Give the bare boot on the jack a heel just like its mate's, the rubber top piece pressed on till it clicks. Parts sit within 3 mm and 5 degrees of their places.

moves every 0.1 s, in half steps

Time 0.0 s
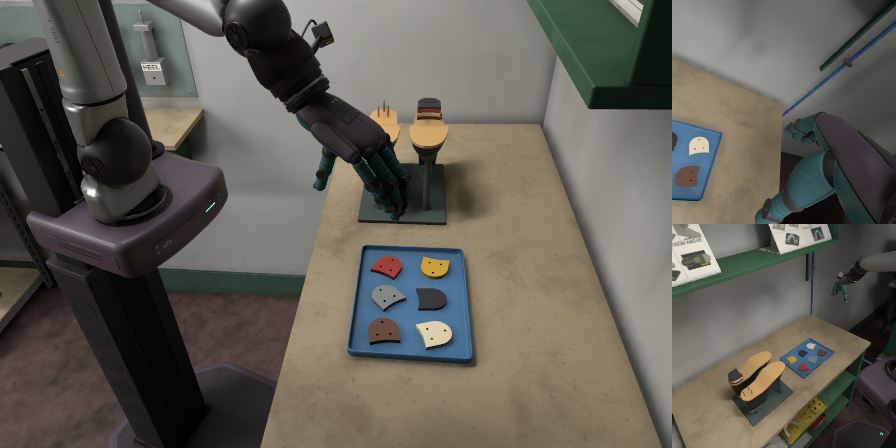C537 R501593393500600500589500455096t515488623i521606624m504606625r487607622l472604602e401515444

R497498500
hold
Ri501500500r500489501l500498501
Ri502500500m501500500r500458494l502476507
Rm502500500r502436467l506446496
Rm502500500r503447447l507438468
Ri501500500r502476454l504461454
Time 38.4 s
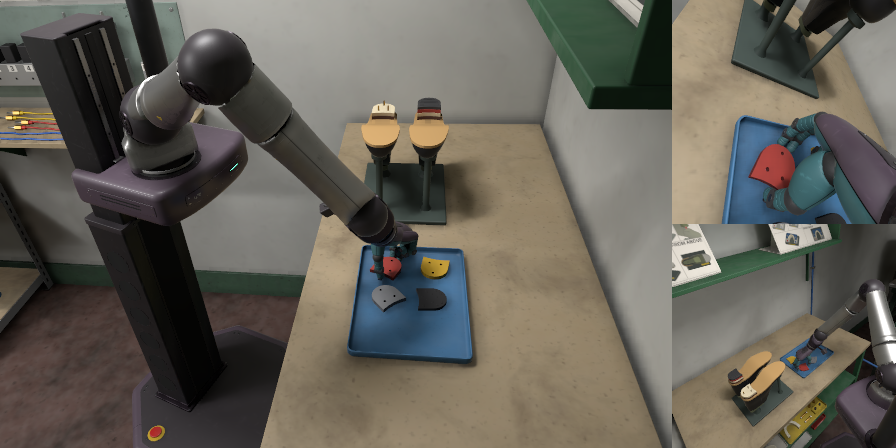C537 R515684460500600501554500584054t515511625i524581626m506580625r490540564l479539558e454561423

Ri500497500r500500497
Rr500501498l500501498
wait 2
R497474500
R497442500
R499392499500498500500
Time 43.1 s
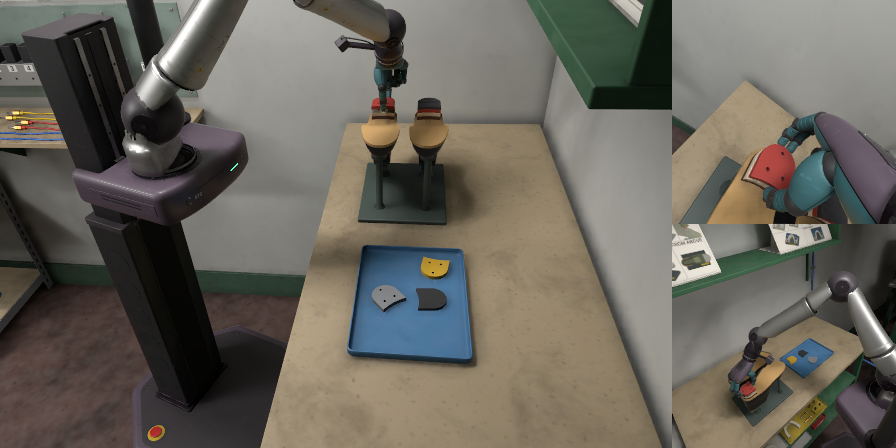C537 R520634557500600500513499599053t515511624i523580625m506579625r490542561l478540555e462537479

hold
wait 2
Rt499505500
hold
hold
R496506499
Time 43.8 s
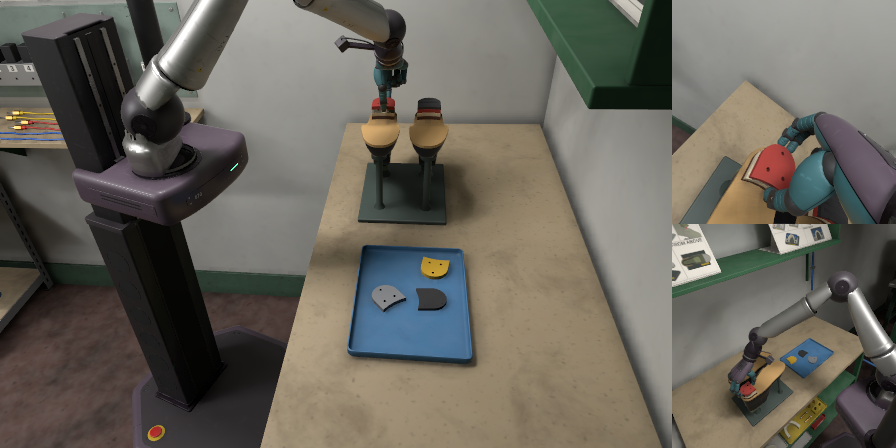C537 R520634557500600500513499599053t514511624i523580625m506579625r490542561l478540555e463537479

R496512499t500503500i500498500m500498500
R496514499t500501500i500499500m500499500
Rt500499500i500501500m500501500
Rt500497500i500503500m500503500
Rt500495500i500505500m500505500
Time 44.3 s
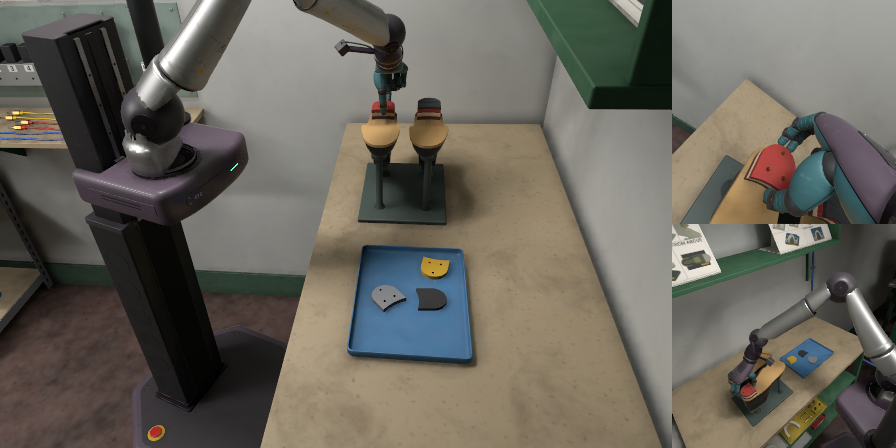C537 R520637557500600500513500599057t514509624i524582625m506581625r490542561l478540555e463538479

Rt500495500i500506500m500508500r500500502l500500502
Rt501497500m500506500
Rt501500500m500503500
Rr500500502l500500502
hold
Rr500500502
Rr500499501l501499501
Rr500499501
hold
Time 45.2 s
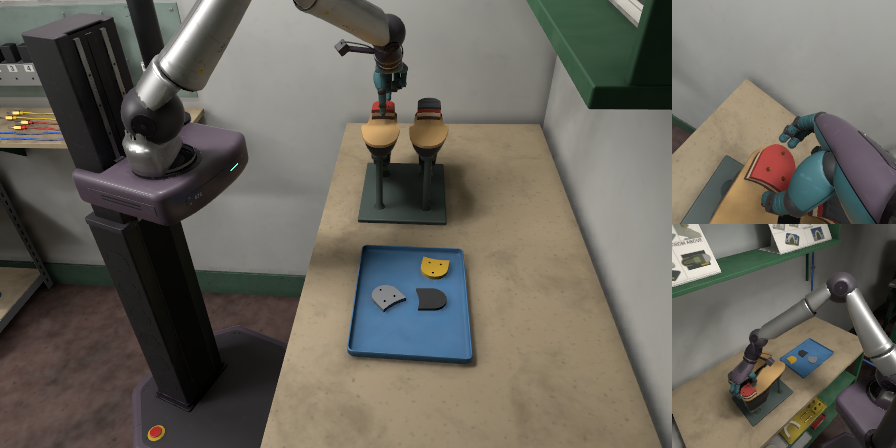C537 R520636557500600500513500599066t515506624i524587625m506587625r490541565l479539559e463538479

Rr500499501
R497484497
R498460496
R500440479500504500500
R502432450500512500500
R506444419500532500500
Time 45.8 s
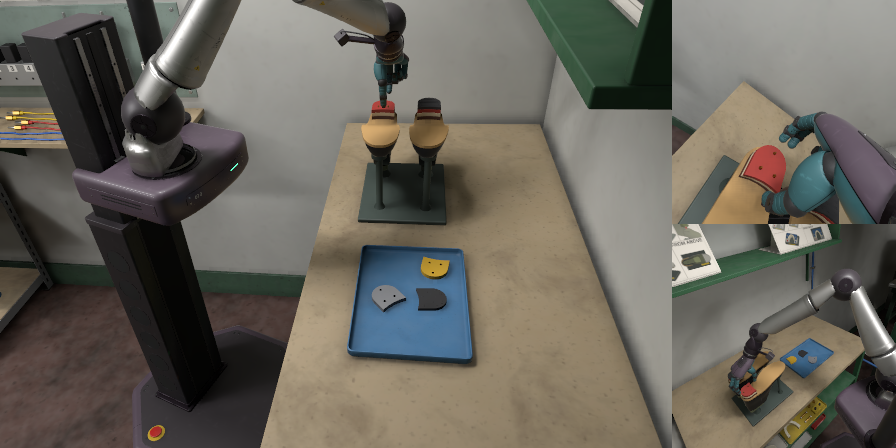C537 R520631555500600500514500599066t515506624i524587625m506587625r490540566l479539559e459535477

R509464392500560500500
R510484382500582500500
R510494385500596500500
R511498391500600500500
R509498395500602500500
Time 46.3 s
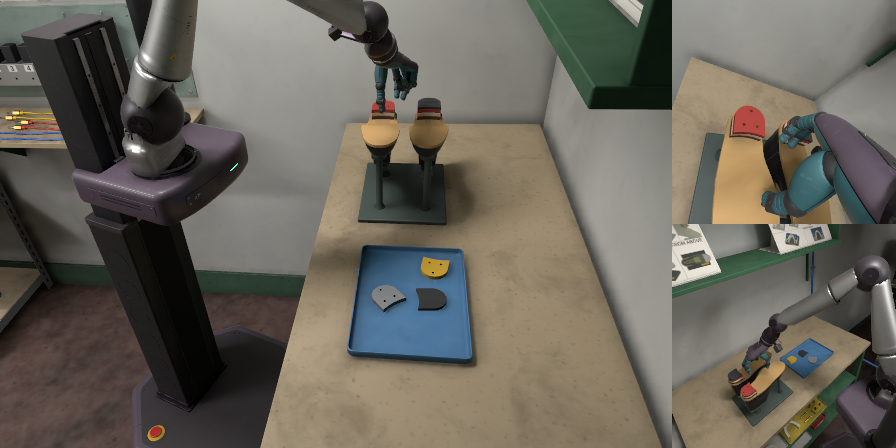C537 R523625533500600500563500578066t515506624i524587625m506587625r490540566l479539559e443524476

R508498399500600500500
R508498405499594499500
R509496410499590499500
R509496413499588499500
R507496412499588499500e469500588
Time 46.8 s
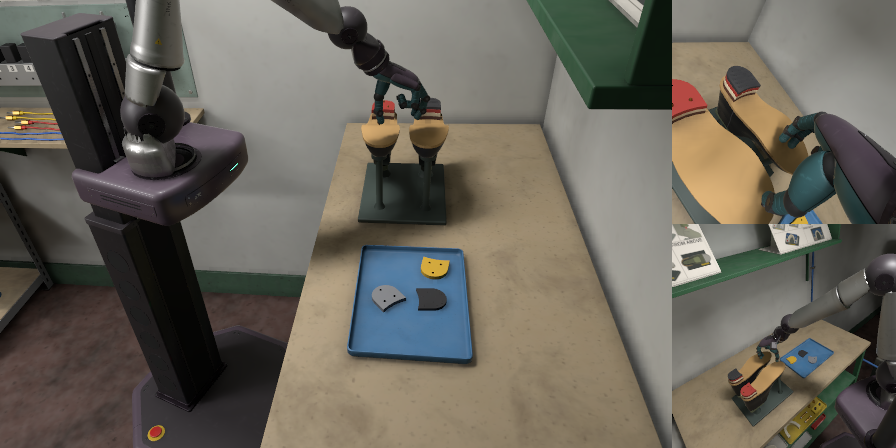C537 R525626513499600501598500522066t515506624i524587625m506587625r490540566l479539559e431519490

R509496408499592499500
R511496402499596499500
R511496399497600500500
R512494398496602499500
R511494396496604499500
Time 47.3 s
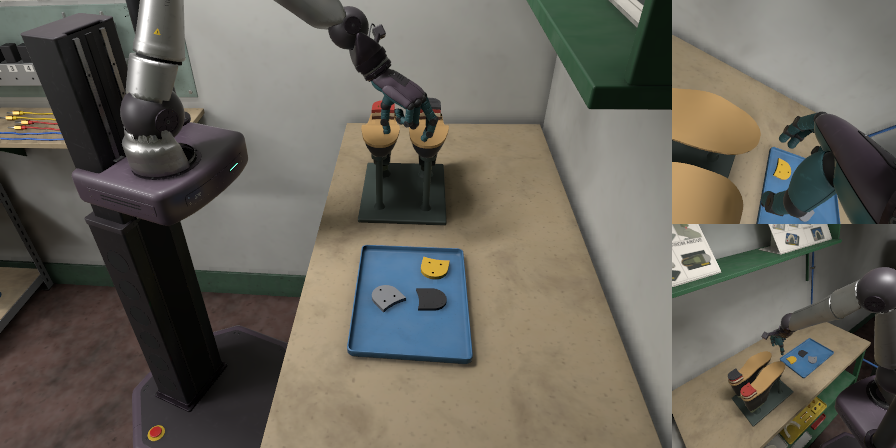C537 R527625494499600502590501457066t515506624i524587625m506587625r490540566l479539559e429523508

R512496398496604499500
R512496398497602500500
R511500399497602500500
R509504398497602500500
R509510398497602500500
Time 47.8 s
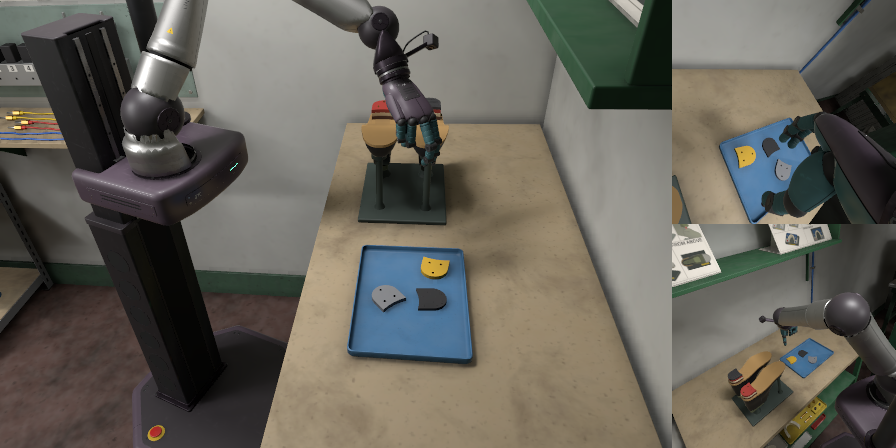C537 R530625473500600500539500408066t515506624i524587625m506587625r490540566l479539559e441534523

R510518400499602501500
R510526403499602501500
R507538406500602500500
R506548411500602500500
R505560418500602500500
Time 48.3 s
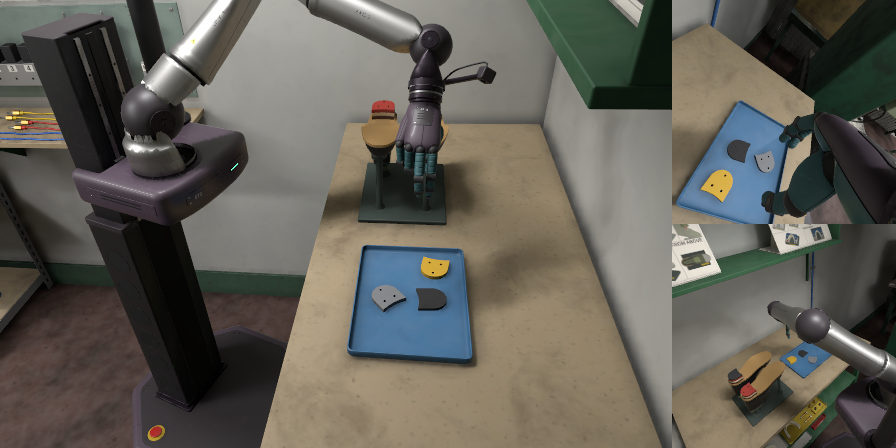C537 R533631454500600499468499405066t515506624i524587625m506587625r490540566l479539559e464552521

R505570426500602500500
R504580436500602500500
R503586446500602500500
R501592455501602501500
R501598463503600500500
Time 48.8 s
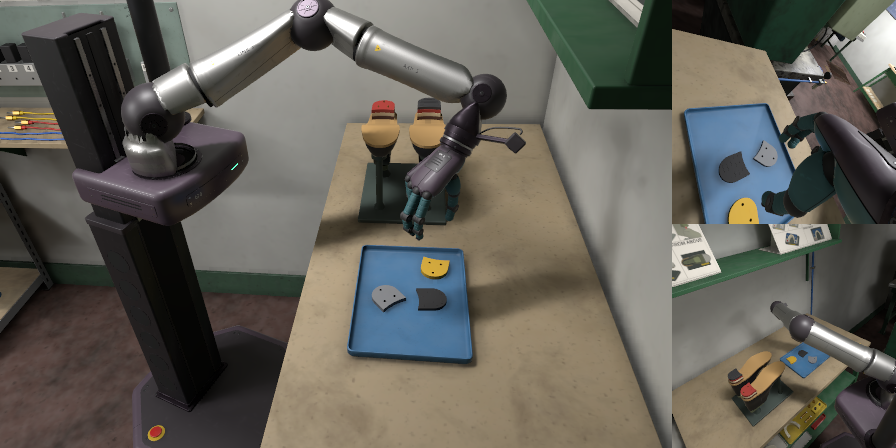C537 R534647441499600499413499450066t515506624i524587625m506587625r490540566l479539559e484573502

R500614467501596499500
R500628470501586499500
R499622475501564499500
R498602479501540499500
R498566487
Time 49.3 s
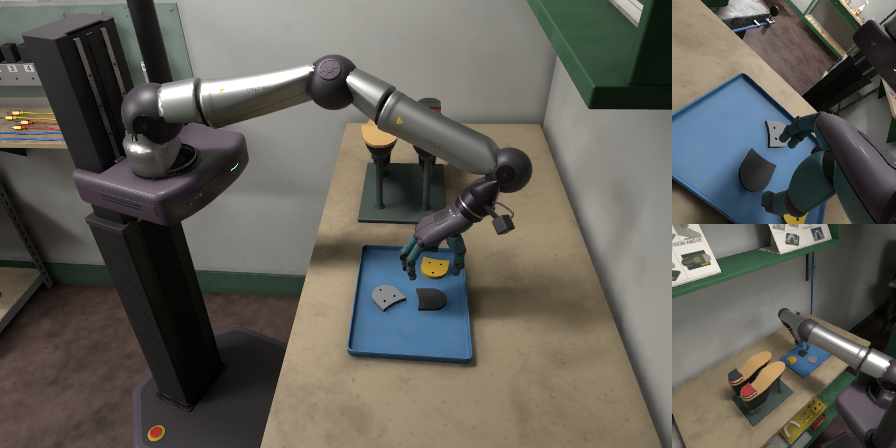C537 R535671435499600500400499502066t515506624i524587625m506587625r490540566l479539559e491593481

hold
R499512499501502499500
R499502499
hold
hold
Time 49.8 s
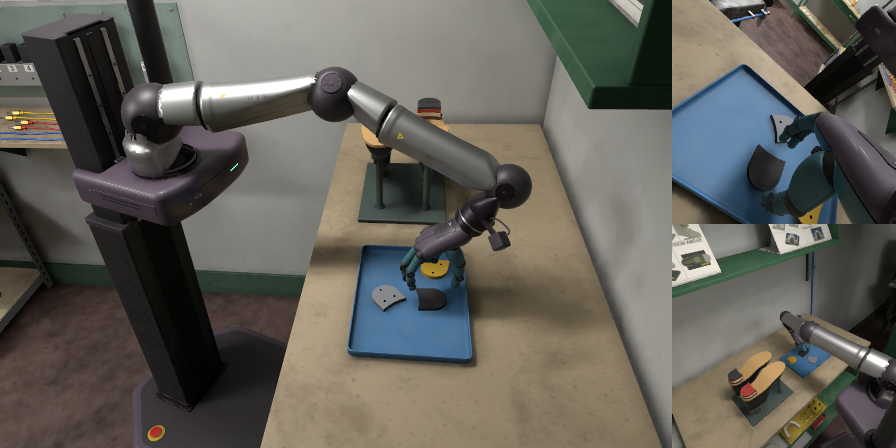C537 R535675435499600500400499506066t515506624i524587625m506587625r490540566l479539559e491596478

R496518499
R496536499
R496548499
R497544497
R496532499
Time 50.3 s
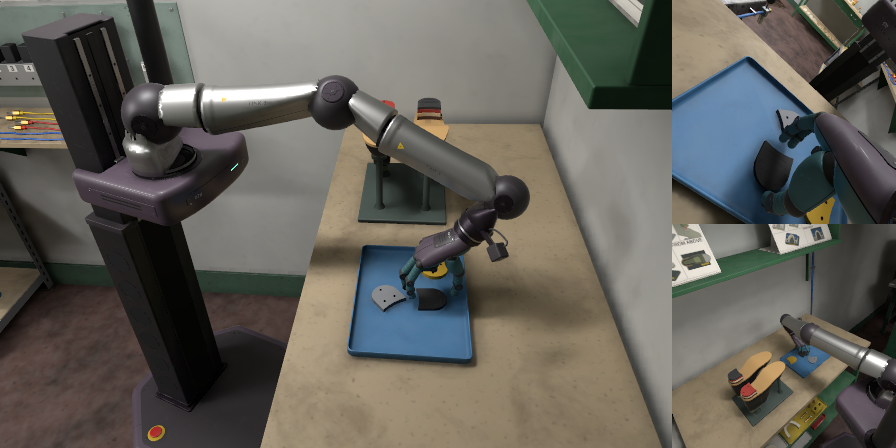C537 R535681434499600500400499506066t515506624i524587625m506587625r490540566l479539559e491600477

R497520500
R497510500
hold
hold
hold
Rt500506500i500494500m500495500
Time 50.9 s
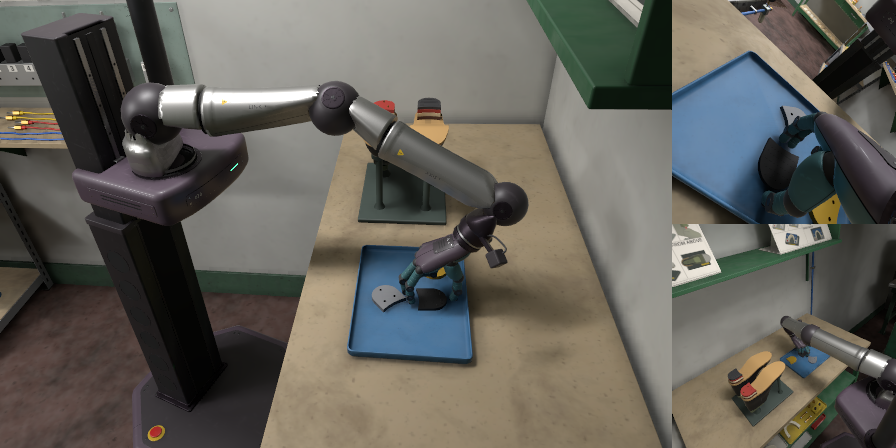C537 R535684434499600500400499506066t515506624i524587625m506588625r490540566l479539559e491602476

hold
Ri500494500
Rt500506500i500495500m500495500
Ri500495500m500495500
Rt500501500i500500501m500495500
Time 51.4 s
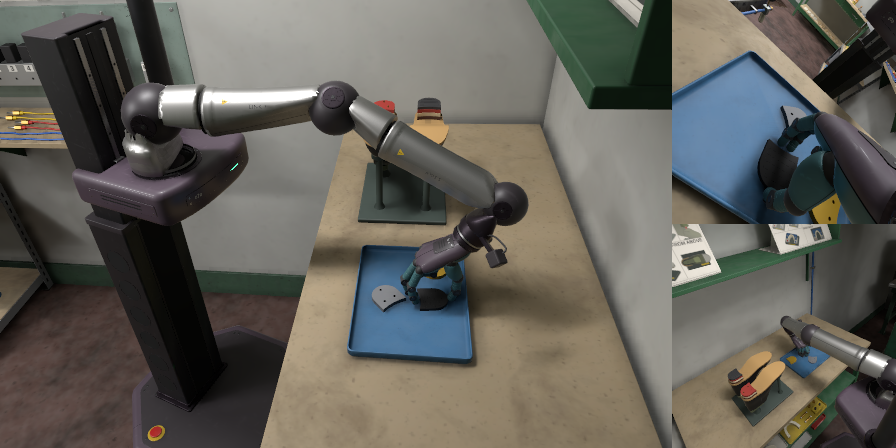C537 R535684434499600500400499506055t515510624i524580626m506580625r490540566l479539559e491602476

Ri500499500m500500501
Rt500503500m500501500r500500499l500500499
Rt500504500r500501498
Rl500500498
Rm500499500r500501498
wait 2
R497476500
R494444503e499466518
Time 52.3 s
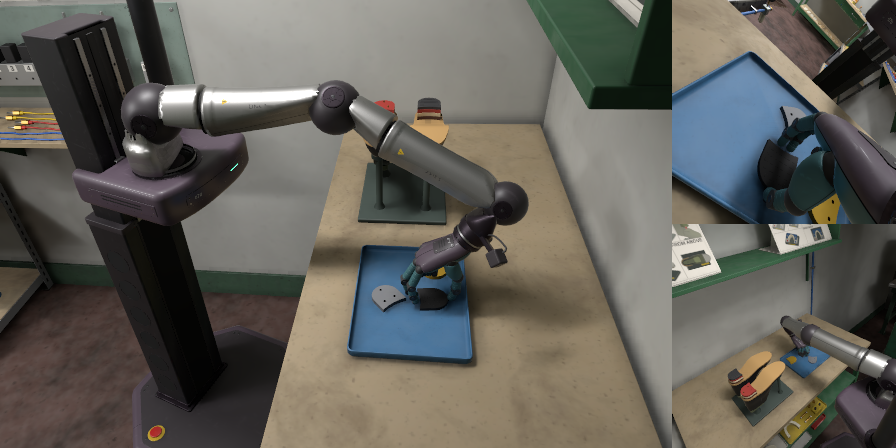C537 R535683434499600500400499506055t515511624i524580625m506581625r490541563l479539557e491601476

R495398514500492500500e498436544
R491362527500484500500
R492340544500468500500
R490330556500456500500
R486334571500446500500
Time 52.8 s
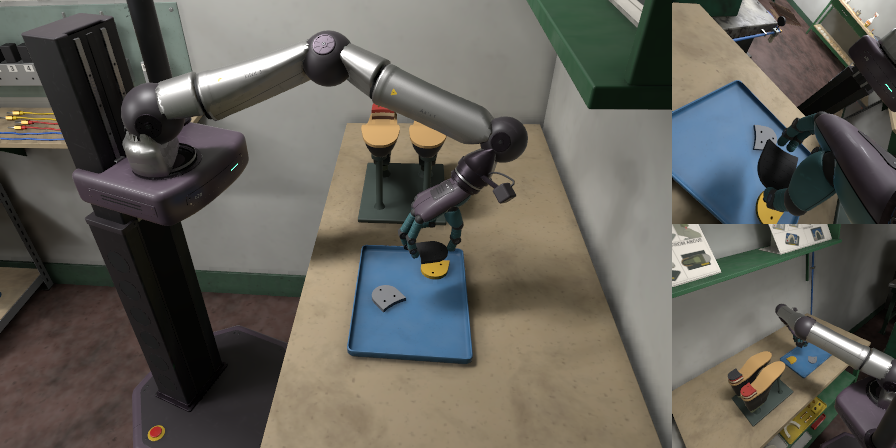C537 R534655442500600500401500488055t515511624i524580625m506581625r490541563l479539557e489583490

R484338586499442501500
R481354604499442501500
R480370623499442501500e422410618
R477396641499442501500e413424619
R476420657499440501500e406436615
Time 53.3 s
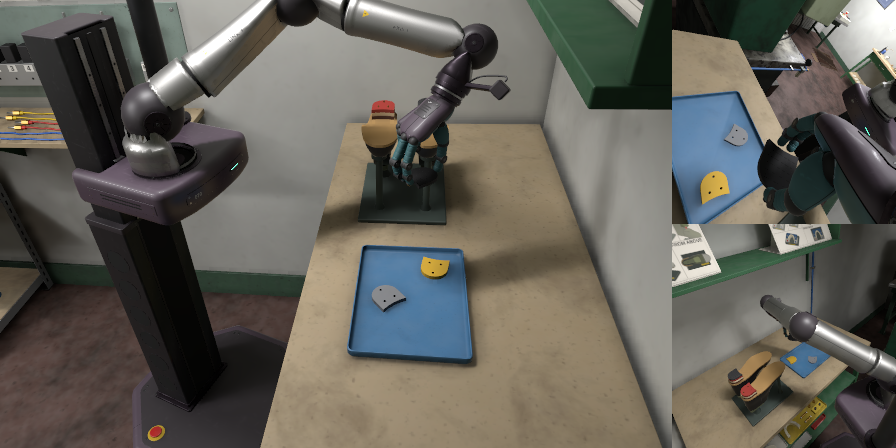C537 R531628465500600500414500449055t515511624i524580625m506581625r490541563l479539557e475562513

R472448670500440500500e403448606
R473470675500440500500e403460598
R471486677500442500500
R471494680500442503500
R471498680500442503500
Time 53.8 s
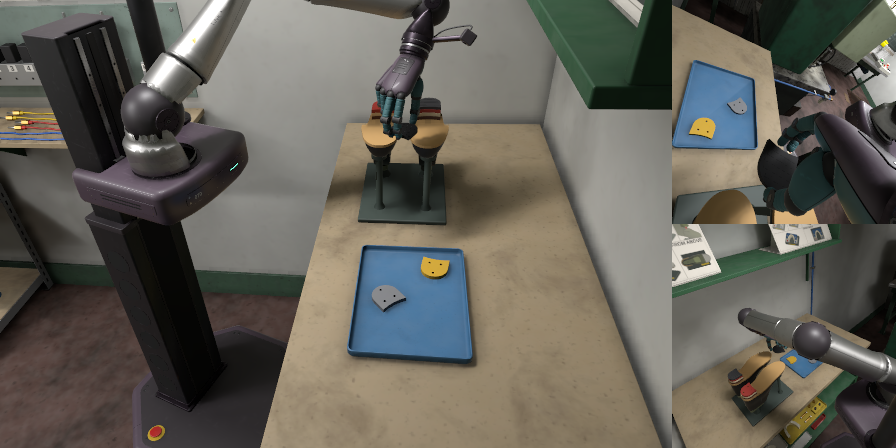C537 R525623500500600499442499419055t515511624i524580625m506581625r490541563l479539557e455553533

R471498680501442501500
R471498680500442500500
R471498680501444499500
R471498677501450499500
R472500667500460500500
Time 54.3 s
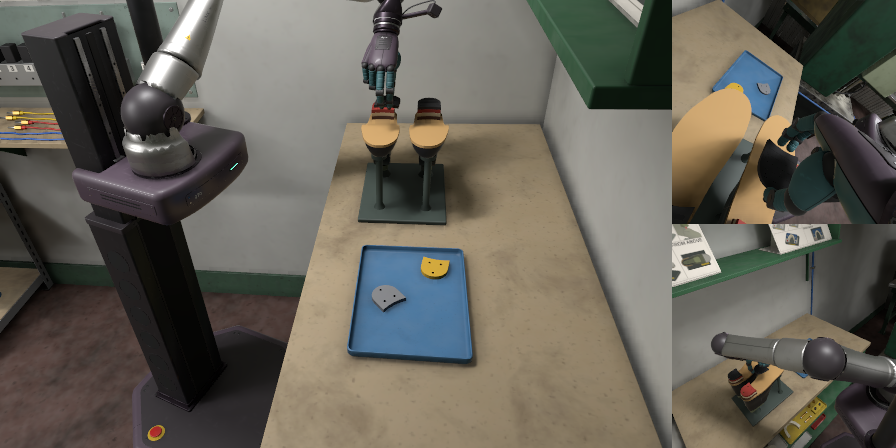C537 R520623537500600499477499403055t515511624i524580625m506581625r490541563l479539557e440552544

R477500641500474500500
R481500607500486500500
R487498564503494500500
hold
hold
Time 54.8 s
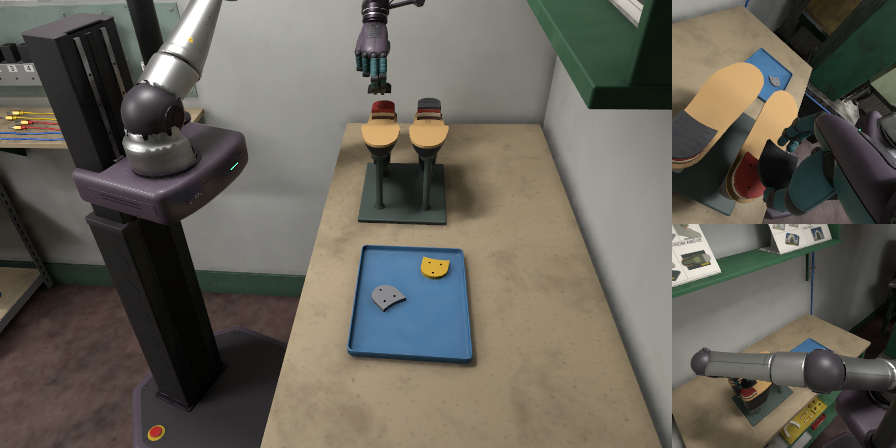C537 R517623554500600500486499401055t515511624i524580625m506581625r490541563l479539557e438556548

hold
hold
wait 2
R506514503500502500500
R512530508500504500500
R515544511
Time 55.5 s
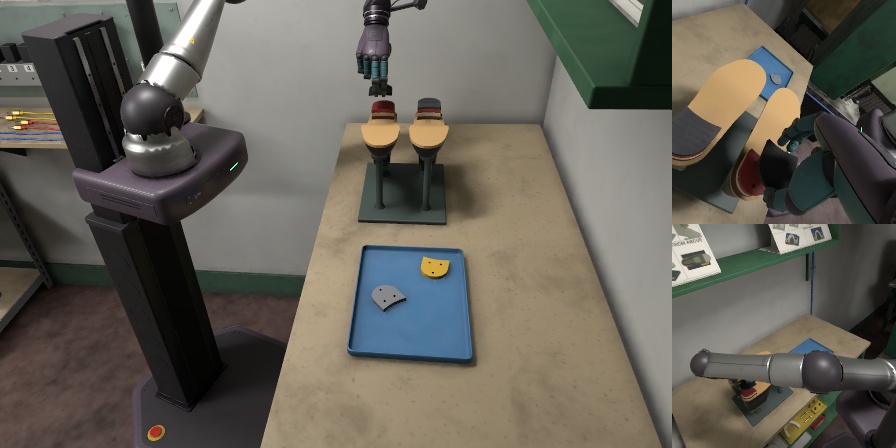C537 R519625556500600500485500401055t515511624i524580625m506581625r490541563l479539557e439558549

R513546509500504500500
R507538504
R501528501
R499518499
R499512499
